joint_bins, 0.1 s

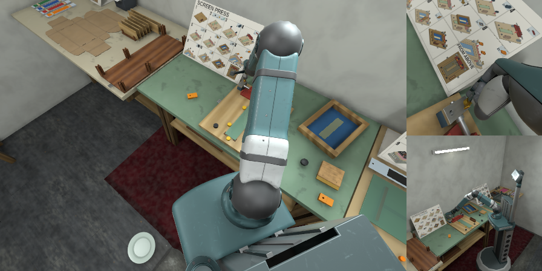R joints 30 51 92 -10 0, 652 -330 50, 14 -8 -99, 85 -50 17, 0, tips 21 44 80, 18 45 123, 6 43 75. Torso joints 695. Base. Camera 3 150 766, 47 -18 -87, -35 -94 0

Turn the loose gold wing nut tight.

129 127 129 127 128 0 128 128 128 128 128 128 128 128 128 128 128 128 128
